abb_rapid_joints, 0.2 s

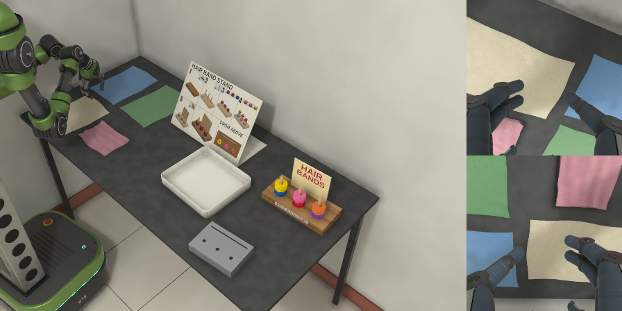R joints -30 8 106 -20 -80 -150, 522 -6 914, -1 0 -100, -100 3 1, 55, tips 0 -37 146, 12 36 147, -12 36 147. L joints -16 2 114 -14 -78 -161, 521 130 914, -1 0 -100, 100 9 -1, 55, tips 0 37 146, 12 -36 147, -12 -36 146. Torso joints 658. Base. Camera -580 -1558 2214, 59 42 -69, 58 -82 0
T_ROB_R: MoveAbsJ [-30.5,8.4,106.0,-20.3,-79.6,-150.4], vmax, fine, tool0;
T_ROB_R: g_MoveTo 55.3;
T_ROB_R: Set_thumb [0.0,-36.5,145.9];
T_ROB_R: Set_index [11.5,36.0,147.2];
T_ROB_R: Set_middle [-11.5,35.7,146.9];
T_ROB_L: MoveAbsJ [-15.7,1.9,114.0,-13.7,-78.0,-160.8], vmax, fine, tool0;
T_ROB_L: g_MoveTo 55.3;
T_ROB_L: Set_thumb [0.0,36.6,145.5];
T_ROB_L: Set_index [11.5,-35.8,146.6];
T_ROB_L: Set_middle [-11.5,-35.8,146.4];
Set_torso [658.2];
Set_base [0.0,0.0,0.0];

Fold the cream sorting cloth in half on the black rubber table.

T_ROB_R: MoveAbsJ [-30.5,7.6,107.4,-20.3,-79.7,-150.5], vmax, fine, tool0;
T_ROB_R: g_MoveTo 56.0;
T_ROB_R: Set_thumb [0.0,-36.8,146.0];
T_ROB_R: Set_index [11.5,36.4,147.3];
T_ROB_R: Set_middle [-11.5,36.5,146.9];
T_ROB_L: MoveAbsJ [-16.4,1.4,115.0,-14.3,-78.3,-160.4], vmax, fine, tool0;
T_ROB_L: g_MoveTo 55.8;
T_ROB_L: Set_thumb [0.0,36.8,145.5];
T_ROB_L: Set_index [11.5,-35.8,146.7];
T_ROB_L: Set_middle [-11.5,-35.9,146.4];
Set_base [2.3,1.7,0.3];
